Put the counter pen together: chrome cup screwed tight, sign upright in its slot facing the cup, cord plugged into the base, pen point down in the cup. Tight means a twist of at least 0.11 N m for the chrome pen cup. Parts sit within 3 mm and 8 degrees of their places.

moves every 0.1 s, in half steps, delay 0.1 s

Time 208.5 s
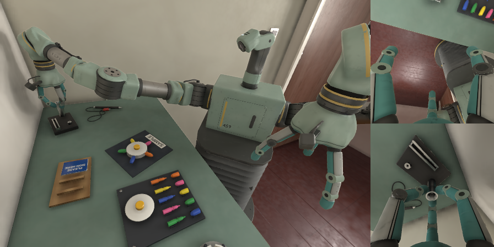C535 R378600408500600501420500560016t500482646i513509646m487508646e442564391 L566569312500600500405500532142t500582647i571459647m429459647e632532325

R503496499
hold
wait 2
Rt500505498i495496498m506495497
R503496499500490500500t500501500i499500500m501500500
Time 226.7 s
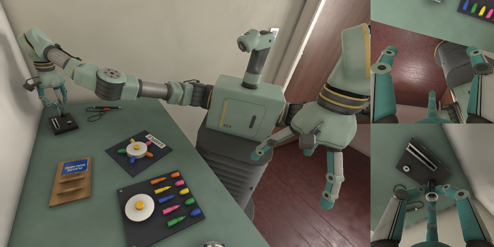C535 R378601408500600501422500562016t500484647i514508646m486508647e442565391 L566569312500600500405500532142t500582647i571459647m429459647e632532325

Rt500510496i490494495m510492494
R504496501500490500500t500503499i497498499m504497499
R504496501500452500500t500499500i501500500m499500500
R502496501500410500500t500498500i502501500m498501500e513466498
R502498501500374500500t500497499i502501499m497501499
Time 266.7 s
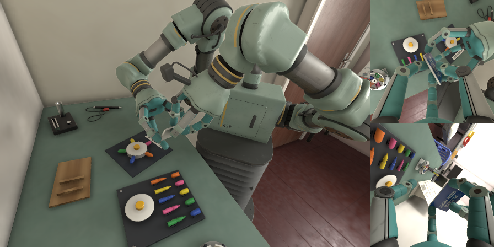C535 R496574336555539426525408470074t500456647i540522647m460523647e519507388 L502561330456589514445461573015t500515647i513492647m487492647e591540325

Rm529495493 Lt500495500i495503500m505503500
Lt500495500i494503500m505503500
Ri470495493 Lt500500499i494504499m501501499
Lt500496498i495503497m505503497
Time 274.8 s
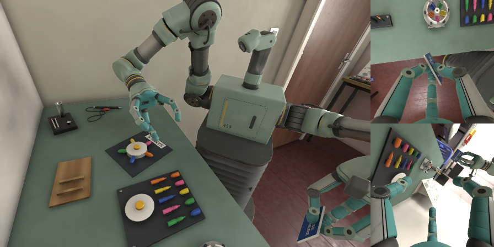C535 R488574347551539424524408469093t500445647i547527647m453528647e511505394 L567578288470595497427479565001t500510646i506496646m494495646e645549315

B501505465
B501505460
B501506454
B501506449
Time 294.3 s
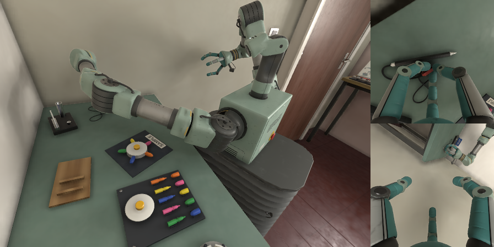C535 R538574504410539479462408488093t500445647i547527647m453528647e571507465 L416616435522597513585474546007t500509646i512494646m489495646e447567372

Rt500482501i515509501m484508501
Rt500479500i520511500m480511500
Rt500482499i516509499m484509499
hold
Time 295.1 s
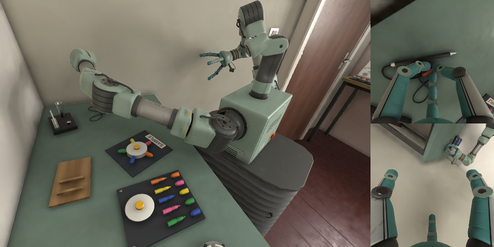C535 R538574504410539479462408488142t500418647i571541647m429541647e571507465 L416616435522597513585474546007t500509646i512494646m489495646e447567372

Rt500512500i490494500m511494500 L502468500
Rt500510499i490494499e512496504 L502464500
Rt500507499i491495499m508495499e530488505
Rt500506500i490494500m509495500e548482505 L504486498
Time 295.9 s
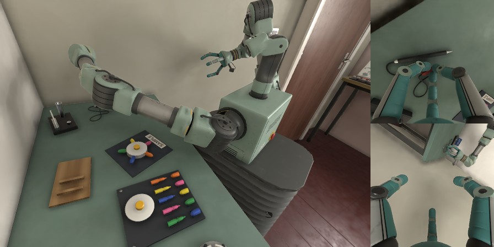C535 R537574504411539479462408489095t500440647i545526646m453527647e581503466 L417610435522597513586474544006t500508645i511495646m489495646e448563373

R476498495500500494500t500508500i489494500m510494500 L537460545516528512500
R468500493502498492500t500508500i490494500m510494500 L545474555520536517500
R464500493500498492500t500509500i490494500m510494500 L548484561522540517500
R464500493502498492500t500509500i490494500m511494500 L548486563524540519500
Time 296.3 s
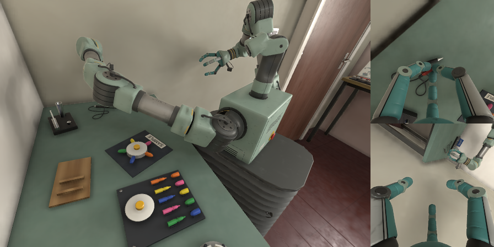C535 R533574503412543479459410488069t500450647i533519647m465520647e577503462 L422605443517597519594478526006t500508645i511495646m489495646e448561373

R464500493500500492500t500512500i490494500m511494500 L550486565524540519500
R466500493502498490500t500512500i490494500m511494500 L552486565524540519500
R464500493500498490500t500512500i491494500m511494500 L550486563524542519500
R464500493500498492500t500512500i496497500m505497500 L550486563524542519500
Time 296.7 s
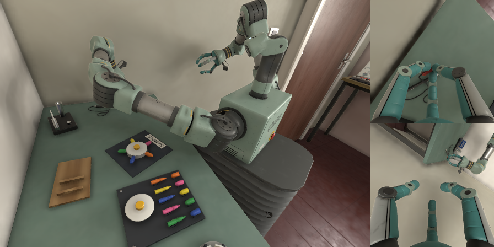C535 R527575502415548478454412487040t500465647i521512647m478513647e570505458 L430604454513595527599486502006t500508645i511495646m489495646e448562374

R464500493500500492500t500513500i496498500m505497500 L550486563524542519500e499516520
R464500493502500492500t500507500i498499500m502499499e463516479 L550486565524540519500e499520526
R466500493502498492500t500503498i493496497m507496497e469514479 L550486565524540519500
R466500493502498492500t500504500i499500500m501499500e476510483 L548486561522538517500
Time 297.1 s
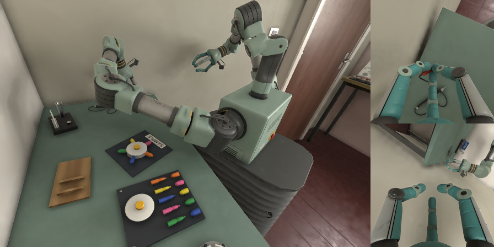C535 R521575501417552478450414486026t500476646i517509646m483510646e564508454 L437602465510592537598498478006t500508645i511495646m489495646e448565376

R470500493500498492500t500504499i497499499m503498499e480508487 L544488557520538517500
R474500493t500506499i495497498m506497498e488506490 L537488547518530512500
R480498495500500496500t500499500i502501500m499501500e494502494 L529492537514524510500
Rt500500501i504502501m497502501e498502498 L521494523510516506500
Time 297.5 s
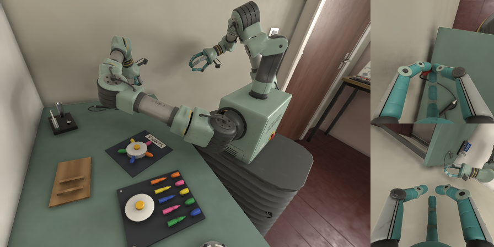C535 R516576500420555477447416486017t500481645i513508645m487508645e562508452 L443600473511589544592508461006t500508645i511495646m489495646e448566380

Rt500499501
Ri502501501 L506496504
hold
R502498500
hold
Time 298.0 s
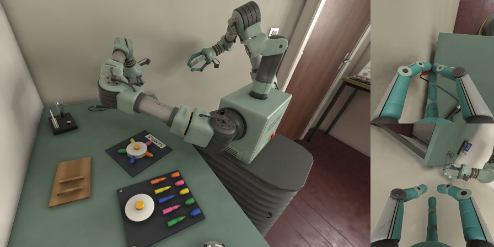C535 R515576500420555478447417485024t500480646i517510646m483510646e562508452 L444600475511588546590510458006t500508645i511495646m489495646e448567381

B500500501
B497501508
B492501521
B487502537
B482503552
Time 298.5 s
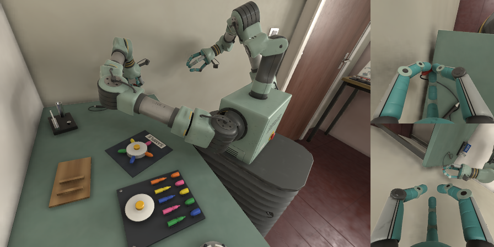C535 R511576495421555473447417483024t500480646i517510646m483510646e561508449 L442600466509589546592510463006t500508645i511495646m489495646e451567372

B478504563
B475504571
B474504576
B473504579
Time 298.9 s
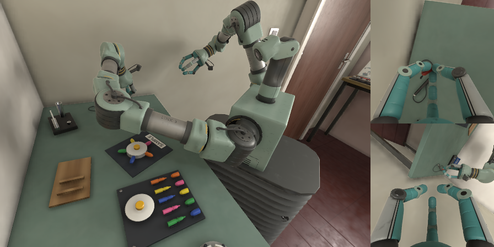C535 R501576475427555461451417474024t500480646i517510646m483510646e557508437 L437600435501588547597510478006t500508645i511495646m489495646e464567340

B473504578
B474503574
B477503566
R503498503500500500500 B481503556
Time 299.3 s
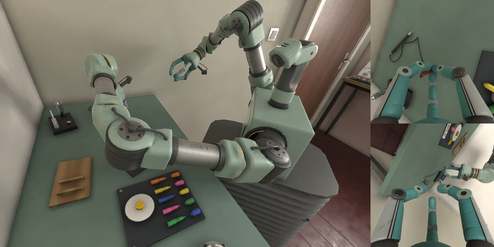C535 R493576448437555446458417464024t500480646i517510646m483510646e556508423 L439600396491588546599510500006t500508645i511495646m489495646e485567309

B485503543
B490502529
B495501514
hold
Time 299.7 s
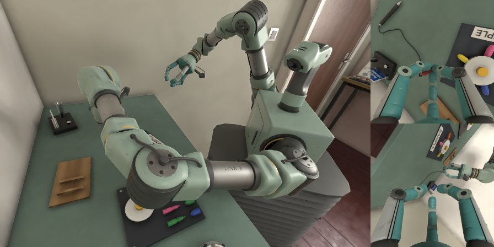C535 R491576434443556439462417460024t500480646i517510646m483510646e556509417 L443600376486588545599510511006t500508645i511495646m489495646e496567298

hold
hold
hold
hold
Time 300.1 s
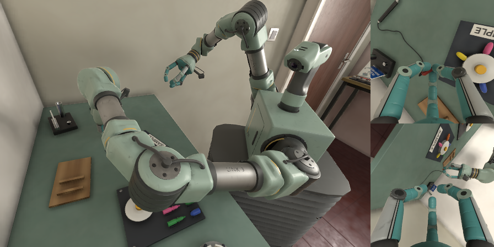C535 R490576434443556439462417460024t500480646i517510646m483510646e556508417 L443600376486588545599510511006t500508645i511495646m489495646e495567298

E496500
E478500
E447500
E411500
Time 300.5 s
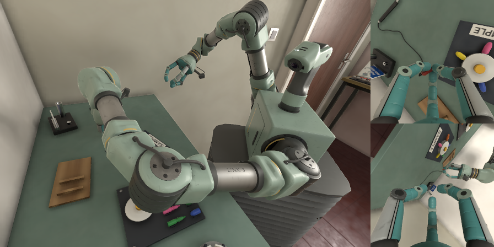C535 R491576434443556439462417460024t500480646i517510646m483510646e556508417 L443600376486588545599510511006t500508645i511495646m489495646e496567298

E382500
E365500
E364500
E380500
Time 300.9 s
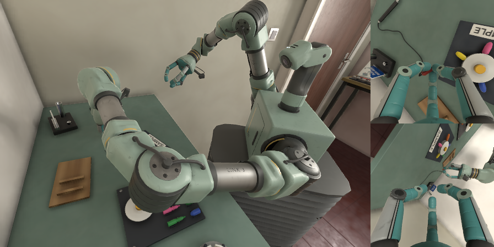C535 R491576434443556439462417460024t500480646i517510646m483510646e556508417 L443600376486588545599510511006t500508645i511495646m489495646e496567298

R502498502 L502498502 E411500
E447500
hold
hold
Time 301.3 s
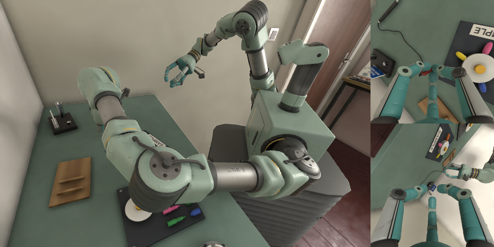C535 R490576434443556439462417460024t500480646i517510646m483510646e556508417 L443600376486588545599510511006t500508645i511495646m489495646e495567298

hold
hold
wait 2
R499498504 L508496510497504505500
R496498508501500497500 L511494522497510511500
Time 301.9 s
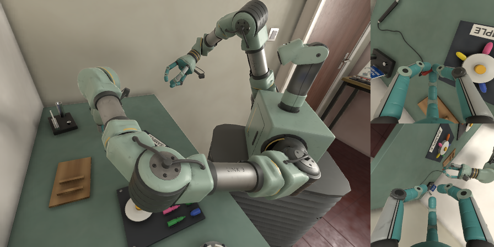C535 R490576434443556439462417460024t500480646i517510646m483510646e556508418 L443600376486588545599511510006t500508645i511495646m489495646e495567298

R491500511503500497500 L517490539494518521500
R489500516504498494500 L521488552494524527500
R485500520506498494500 L525486563492528534500
R482500523506498494500 L527488569491532537500
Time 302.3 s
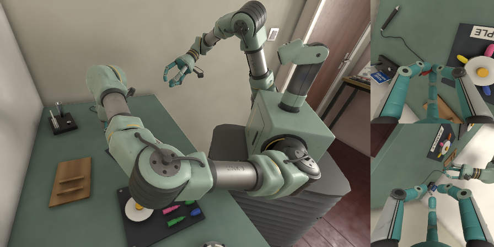C535 R489576436445558440460418458024t500480646i517510646m483510646e554509419 L445599382481588544598521501006t500508645i511495646m489495646e495565300

R482500523506500494500 L527488571490532539500
R482500521506500492500 L528486573490534539500
R482502521506500492500 L528486573492534539500
R480500521506498492500 L530486572492534539500
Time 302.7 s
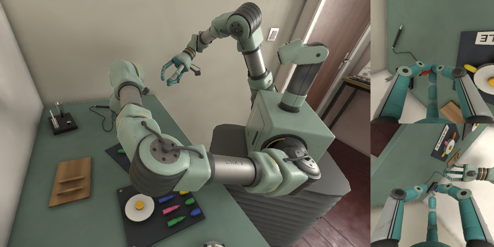C535 R486577440448562442457422455024t500480646i517510646m483510646e551511420 L449598393470585543590541482006t500508645i511495646m489495646e494563305

R480500521506498494500 L529486570492532539500
R480500521506498494500 L529486570492532540500
R482502521506498494500 L527486571492532540500
R482502521506498494500 L527488571492534539500
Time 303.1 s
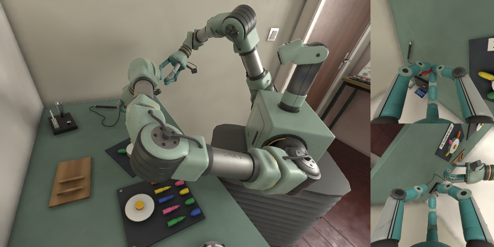C535 R482577443451566443455425452024t500480646i517510646m483510646e548513422 L453596404460580546574557465006t500508645i511495646m489495646e494561311

R482502521506500494500 L527488571490534539500
R482500523506500494500 L527488571490534539500
R482500523506500492500 L527488569490532539500
R482500521506498492500 L527486569492532539500
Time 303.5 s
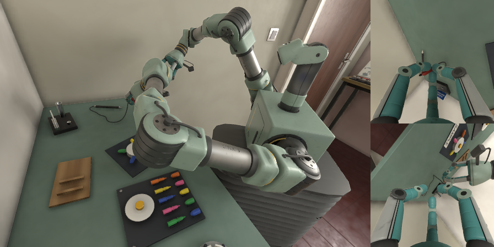C535 R479578447454570446452429449024t500480646i517510646m483510646e545515424 L457594417452572550549570448006t500508645i511495646m489495646e494558318

R482500521506498492500 L527486569492534539500
R479500519506498494500 L527486569492534539500
R479500519506498494500 L527488569492534539500
R481500519506498494500 L529488568492532540500e507480548
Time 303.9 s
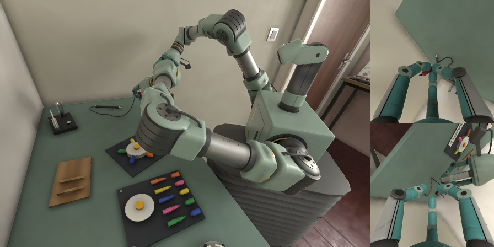C535 R476578450458574447449432446024t500480646i517510646m483510646e542517427 L460592427448565555527574438006t500508645i511495646m489495646e494556325

R482502521506500494500 L529488568492532540500e516464548
R482500521506500494500 L529488568492532539500e522452549
R483500520504500494500 L525488563491532537500e524452549
R484500516504498494500 L521488558492528532500e523460545
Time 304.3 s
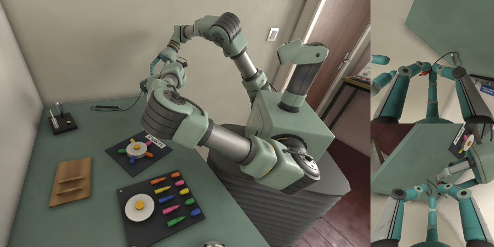C535 R472579454461577450447437444024t500480646i517510646m483510646e539520429 L464590440445555563495573432006t500508645i511495646m489495646e497550333

R487500513 L517490545494524527500e519470538
R492500507503498497500 L514492531495516518500e514480529
R496498506 L507496516497510511500e507490516
L507496508e504496511
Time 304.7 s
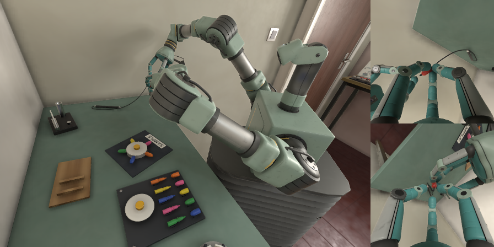C535 R470580456464579450446439442024t500480646i517510646m483510646e537522432 L467589447446550567479569431006t500508645i511495646m489495646e500545338

Le499502504
hold
hold
hold
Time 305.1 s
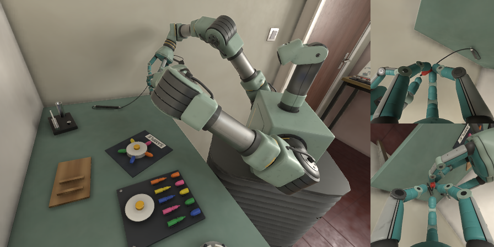C535 R470580456464579451446439442024t500480646i517510646m483510646e537522432 L467589447446550568478569431006t500508645i511495646m489495646e500544338

hold
R501496497
R501496496 L501498496
R500496494
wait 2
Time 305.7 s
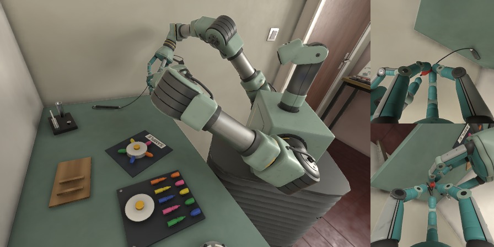C535 R470580456464579451446439442024t500480646i517510646m483510646e537522432 L467589447446550568478569431006t500508645i511495646m489495646e500545338

L501496497
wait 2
R503502495503498503500
R501506491506494506500
R500512487509490510500
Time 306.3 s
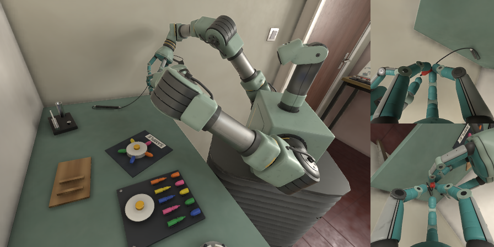C535 R470580455463579451447439441024t500480646i517510646m483510646e537522431 L467589447446550568478569431006t500508645i511495646m489495646e500544338

R497514484510488511500
R495518485509490510500e494504489
R495518485
R493516485503496503500
